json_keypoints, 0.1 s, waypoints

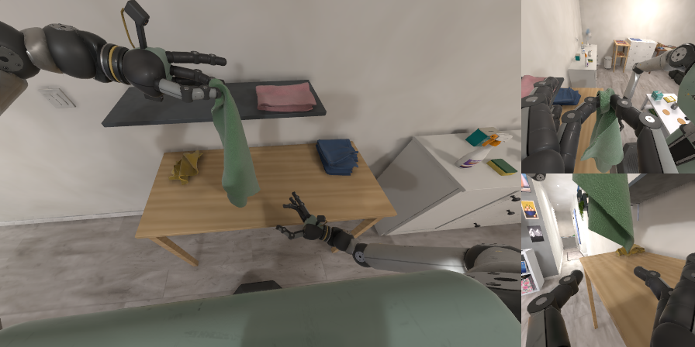R 397 -127 129, 44 89 11, 90 -44 0, 75, tips 0 -47 145, 23 103 129, 0 46 147, -23 102 129. L 478 50 597, -12 -96 -25, -99 13 1, 0, tips 0 10 146, 23 -78 145, 0 -7 148, -23 -78 145. Base. Head -6 52. Camera 129 -8 765, 61 -6 -79, -10 -99 0
{"right": {"points": [344.9, -233.8, 115.6, 355.0, -105.9, 129.1, 439.9, -147.5, 128.9], "thumb": [0.0, -46.6, 145.2], "index": [23.0, 102.7, 129.1], "middle": [0.0, 45.6, 146.8], "ring": [-23.0, 102.5, 128.9]}, "left": {"points": [492.9, 165.5, 627.6, 468.2, 51.6, 597.5, 488.0, 49.1, 597.3], "thumb": [0.0, 10.4, 146.2], "index": [23.0, -77.5, 145.0], "middle": [0.0, -7.3, 147.8], "ring": [-23.0, -77.9, 145.3]}, "base": [0.0, 0.0, 0.000], "head": [-0.105, 0.908]}

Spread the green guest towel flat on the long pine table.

{"right": {"points": [354.9, -234.8, 115.6, 364.6, -106.8, 129.1, 450.1, -148.7, 128.9], "thumb": [0.0, -46.6, 145.6], "index": [23.0, 102.3, 129.3], "middle": [0.0, 45.9, 146.6], "ring": [-23.0, 102.4, 129.6]}, "left": {"points": [493.0, 165.5, 627.5, 468.0, 51.6, 597.5, 488.2, 49.0, 597.3], "thumb": [0.0, -18.9, 129.5], "index": [23.0, -77.2, 144.6], "middle": [0.0, 33.3, 119.1]}, "base": [0.0, -0.6, 0.000], "head": [-0.089, 0.893]}
